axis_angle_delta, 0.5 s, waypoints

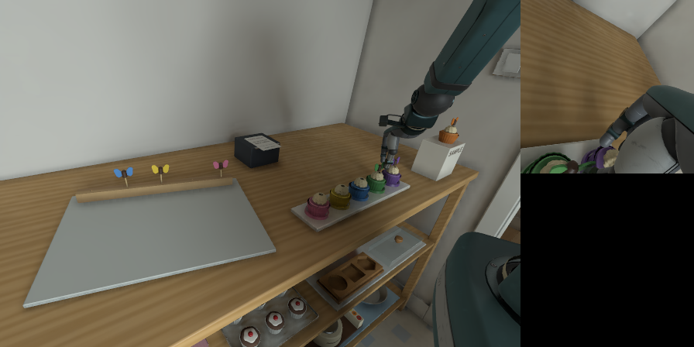R 220 -535 911, 0 0 -100, 26 -97 0, 16, tips 16 25 124, 15 68 125, 6 44 74. Base. Camera 268 265 1213, 36 -81 -47, -90 -44 7

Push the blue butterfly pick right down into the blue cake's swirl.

position: 3.3 2.9 3.3; rotation: -0.02 -0.02 1.00 4.0; gripper: 1.6; thumb: 0.0 0.0 0.0; index: 0.0 0.0 0.0; middle: 0.0 0.0 0.0
base: 0.0 0.0 0.0
